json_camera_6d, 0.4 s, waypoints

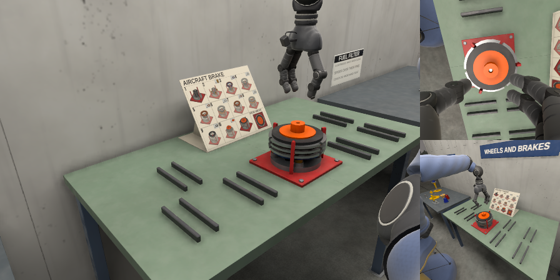R 266 -151 963, 4 91 40, -47 -34 81, 61, tips 0 -42 176, 15 42 178, -15 41 178. Base. Camera 513, -4 -91 -41
{"arm": {"position": [0.266, -0.151, 0.963], "rotation": [-0.879, 0.223, -0.421, -0.475, -0.337, 0.813], "gripper": 0.061, "thumb": [0.000, -0.042, 0.176], "index": [0.015, 0.042, 0.178], "middle": [-0.015, 0.041, 0.178]}, "base": [0.000, 0.000, 0.000]}

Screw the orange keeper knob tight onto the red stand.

{"done": true}
